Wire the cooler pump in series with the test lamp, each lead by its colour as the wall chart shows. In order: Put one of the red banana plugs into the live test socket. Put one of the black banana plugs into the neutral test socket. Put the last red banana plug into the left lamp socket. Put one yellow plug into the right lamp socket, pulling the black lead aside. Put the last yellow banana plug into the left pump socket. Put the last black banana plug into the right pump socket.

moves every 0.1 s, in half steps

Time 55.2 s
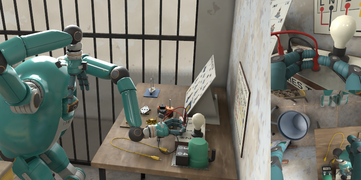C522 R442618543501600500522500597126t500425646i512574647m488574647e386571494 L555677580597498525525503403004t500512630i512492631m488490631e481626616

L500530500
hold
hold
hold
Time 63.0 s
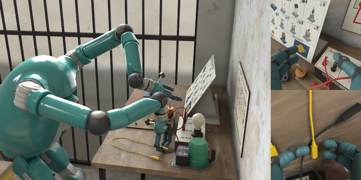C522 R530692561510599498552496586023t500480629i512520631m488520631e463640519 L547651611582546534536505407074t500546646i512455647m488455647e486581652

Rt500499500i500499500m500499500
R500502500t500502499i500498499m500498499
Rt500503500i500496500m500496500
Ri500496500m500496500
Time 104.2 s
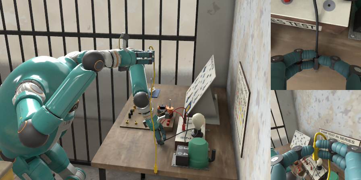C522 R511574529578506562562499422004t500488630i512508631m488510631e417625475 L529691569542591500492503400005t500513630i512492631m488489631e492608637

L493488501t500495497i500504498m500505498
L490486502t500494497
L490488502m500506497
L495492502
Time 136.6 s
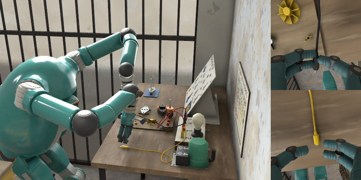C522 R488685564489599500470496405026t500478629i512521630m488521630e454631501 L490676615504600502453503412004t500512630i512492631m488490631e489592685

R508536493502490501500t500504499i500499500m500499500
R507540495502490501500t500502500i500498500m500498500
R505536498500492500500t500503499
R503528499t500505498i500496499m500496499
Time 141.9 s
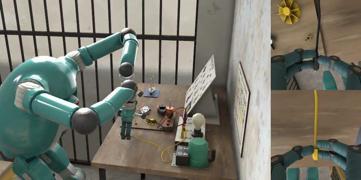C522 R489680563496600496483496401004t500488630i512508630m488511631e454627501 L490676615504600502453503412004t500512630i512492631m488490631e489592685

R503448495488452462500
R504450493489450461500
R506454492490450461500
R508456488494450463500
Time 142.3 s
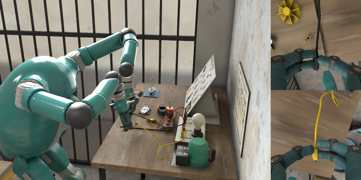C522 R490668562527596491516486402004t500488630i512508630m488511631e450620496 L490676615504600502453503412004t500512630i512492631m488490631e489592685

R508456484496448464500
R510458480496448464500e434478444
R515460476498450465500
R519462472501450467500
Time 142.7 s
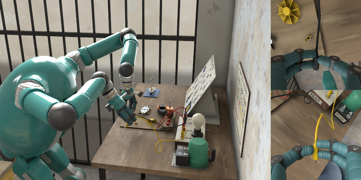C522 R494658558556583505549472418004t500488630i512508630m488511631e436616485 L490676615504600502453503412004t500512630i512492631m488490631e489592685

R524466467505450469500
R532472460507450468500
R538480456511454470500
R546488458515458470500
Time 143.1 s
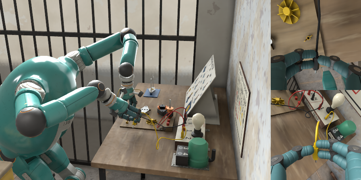C522 R499652551566570527566462436004t500488630i512508630m488511631e414615474 L490676615504600502453503412004t500512630i512492631m488490631e489592685

R556496461520464470500
R565506466525474472500
R573512472531484475500
R571516480531498478500
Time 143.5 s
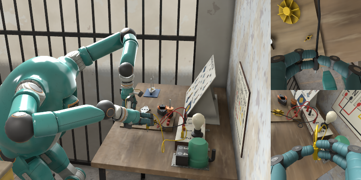C522 R512651544570549553572457445004t500488630i512508630m488511631e409620473 L490676615504600502453503412004t500512630i512492631m488490631e489592685

R562518489531508482500
R551518497527514487500
R540516500522516491500e523526507
R529510504516512495500e517528506
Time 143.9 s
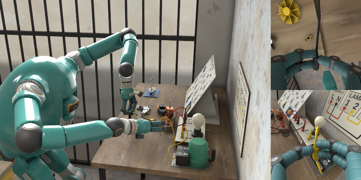C522 R526654542579527556562463430004t500488630i512508630m488511631e414629474 L490676615504600502453504412004t500512630i512492631m488490631e489592685

R522508505513512496500e510548507
R526510506513516496500
R532514503518522496500
R538518499521530495500
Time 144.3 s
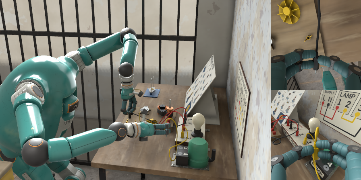C522 R530656543584520551555469422004t500488630i512508630m488511631e417648477 L490676615504600502453503412004t500512630i512492631m488490631e489592685

R542520501522536496500
R546526503524542497500
R546528506526544498500
R538524508521538497500e520624645
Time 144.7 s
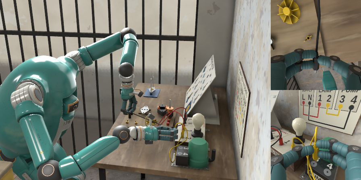C522 R540660542595510529531483406004t500488630i512508630m488511631e420681499 L490676615504600502453504412004t500512630i512492631m488490631e489592685

R528520507514528498500e515598647
R521514508510520498500e511580663
R517520506506514501500e509558662
R512522506e505528601
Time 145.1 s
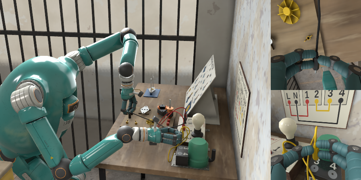C522 R546664540599506509510494401004t500488630i512508630m488511631e423698529 L490676615504600502453504412004t500512630i512492631m488490631e489592685

R500502504500498500500
R502502496
hold
R501496503500500500500
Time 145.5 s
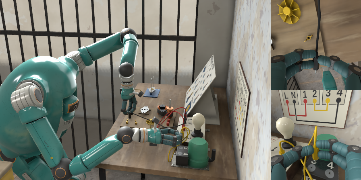C522 R546665541599507510510494401004t500488630i512508630m488511631e423698528 L490676615504600502453503412004t500512630i512492631m488490631e489592685

hold
hold
hold
hold
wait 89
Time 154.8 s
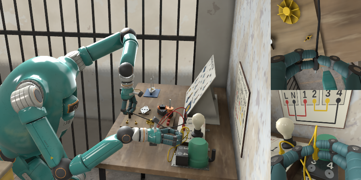C522 R546664540599507510510494401004t500488630i512508630m488511631e423698528 L490676615504600502453504412004t500512630i512492631m488490631e489592685

R501498503500496500500
R501496503500492500500
R502494501501486503500
R502492501501482503500
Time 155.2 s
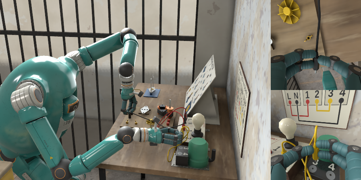C522 R546664541599507514514494401004t500488630i512508630m488511631e423696524 L490676615504600502453503412004t500512630i512492631m488490631e489592685

R502490501501478503500
R504494502503478504500
R504500502503484504500
R503508504501490503500
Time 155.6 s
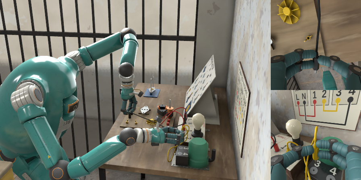C522 R547663542595510529530496405004t500488630i512508630m488511631e425689512 L490676615504600502453503412004t500512630i512492631m488490631e489592685

R502516505
R502520505500498500500
R502518505
R502514501
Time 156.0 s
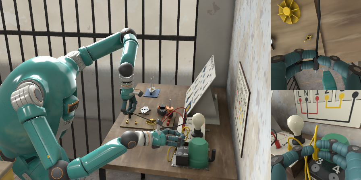C522 R548666543594510532532496405004t500488630i512508630m488511631e424689511 L490676615504600502453503412004t500512630i512492631m488490631e489592685

hold
R500502500
hold
hold
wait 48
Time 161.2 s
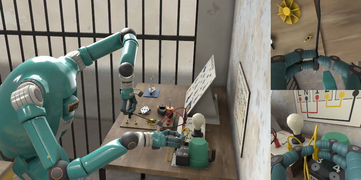C522 R548667543594510532532496405004t500488630i512508630m488511631e424689511 L490676615504600502453503412004t500512630i512492631m488490631e489592685

R500506500
R499512502
R499514502
R499514502
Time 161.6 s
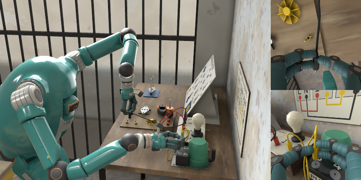C522 R548669543594510532532496405004t500488630i512508630m488511631e423690511 L490676615504600502453503412004t500512630i512492631m488490631e489592685

R499514502
R500516500
R500518500
R500522500
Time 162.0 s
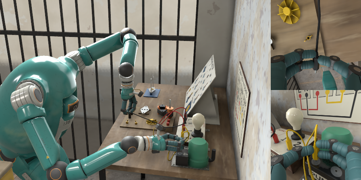C522 R548672543594509532532496405004t500488630i512508630m488511631e422690511 L490676615504600502453503412004t500512630i512492631m488490631e489592685

R500530500
R498538499
R498536499
R498538499
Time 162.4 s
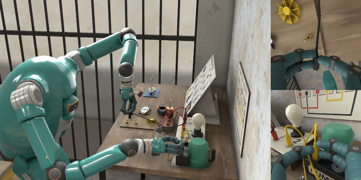C522 R548675543595508532532496405004t500488630i512508630m488511631e421691511 L490676615504600502453503412004t500512630i512492631m488490631e489592685

R500530500
hold
hold
hold
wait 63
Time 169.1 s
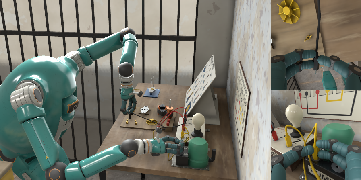C522 R548675543595508532532496405004t500488630i512509630m488511631e421691511 L490676615504600502453504412004t500512630i512492631m488490631e489592685

R500514500
R499500502i500488493
R499498502t500510492i500493495m500491494
R499496502t500501498i500502499m500500498
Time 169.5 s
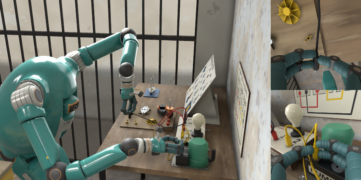C522 R548674543594510532532496405005t500488630i512509630m488511631e422691512 L490676615504600502453504412004t500512630i512492631m488490631e489592685

Rt500494499i500509500m500506499
Rt500492500i500510501m500507500
R500500500m500507500
Ri500503500m500503500
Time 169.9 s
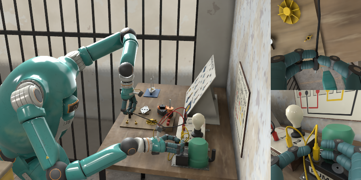C522 R547674544594510532532496405020t500481629i512518631m488518630e422691512 L490676615504600502453504412004t500512630i512492631m488490631e489592685

Rt500499500m500501500
hold
R495500497t500501500
R485498495e487508503
R473492491
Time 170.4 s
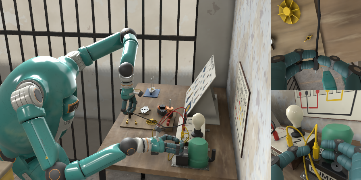C522 R546674543594510532532496405020t500481629i512518630m488518630e420692512 L490676615504600502453503412004t500512630i512492631m488490631e489592685

R470486489
R476482490
R485472495t500495500i500504500m500504500
R483450494t500487500i500513500m500513500
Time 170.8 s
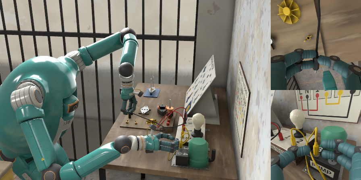C522 R541670541594510532532496405020t500481629i512518630m488518630e417692510 L490676615504600502453503412004t500512630i512492631m488490631e489592685

R478428491497498501500t500483506i500520510m500520510
R475414487497496501500t500481514i500522516m500522516
R473406486499496502500t500485514 L500500500
R471404483499496502500m500507506
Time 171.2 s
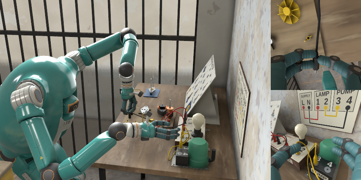C522 R536654539594511533534495406064t500461640i512541643m488541643e419686504 L490676615504600502453503412004t500512630i512492631m488490631e489592685

R472406481501496503500t500497503i500502502
R476414481501496503500e521456468
R485424486501498503500
R495444493t500499500
